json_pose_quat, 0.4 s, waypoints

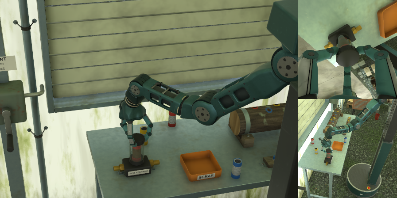R 475 341 151, -17 -12 -98, -82 -53 21, 48, tips 0 -33 151, 28 16 152, -27 16 151. Base. Camera -962 666 1254, 82 -21 -53, -23 -97 2
{"arm": {"position": [0.475, 0.341, 0.151], "rotation": [0.094, 0.874, -0.475, -0.047], "gripper": 0.048, "thumb": [0.000, -0.033, 0.151], "index": [0.028, 0.016, 0.152], "middle": [-0.027, 0.016, 0.151]}, "base": [0.000, 0.000, 0.000]}

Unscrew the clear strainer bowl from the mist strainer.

{"arm": {"position": [0.475, 0.342, 0.155], "rotation": [0.093, 0.874, -0.474, -0.048], "gripper": 0.034, "thumb": [0.000, 0.008, 0.127], "index": [-0.019, -0.013, 0.113], "middle": [0.019, -0.011, 0.114]}}
